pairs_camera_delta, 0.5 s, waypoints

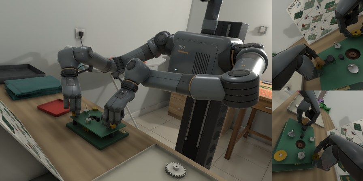R -241 84 771, -12 94 32, 36 34 -87, 9, tips 16 28 124, 25 63 125, 6 44 67, -13 41 59. L -85 123 719, -12 94 32, 48 -23 85, 9, tips 16 -28 123, 25 -63 125, 6 -44 66, -13 -41 58. Camera 426, 13 -94 -32

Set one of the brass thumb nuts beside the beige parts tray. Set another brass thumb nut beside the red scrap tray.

R: position x=+1 y=-9 z=-4 rotation rx=-0.3 ry=+0.2 rz=+0.0 grip=-9 thumb thumb_x=+2 thumb_y=+9 thumb_z=-2 index index_x=-1 index_y=-10 index_z=-3 middle middle_x=+0 middle_y=+0 middle_z=-4 ring ring_x=+0 ring_y=+1 ring_z=-2 | L: position x=+2 y=-9 z=-4 rotation rx=+0.1 ry=-0.4 rz=+0.0 grip=-9 thumb thumb_x=+2 thumb_y=-11 thumb_z=-3 index index_x=-1 index_y=+10 index_z=-3 middle middle_x=+0 middle_y=-1 middle_z=-2 ring ring_x=+0 ring_y=-1 ring_z=-2
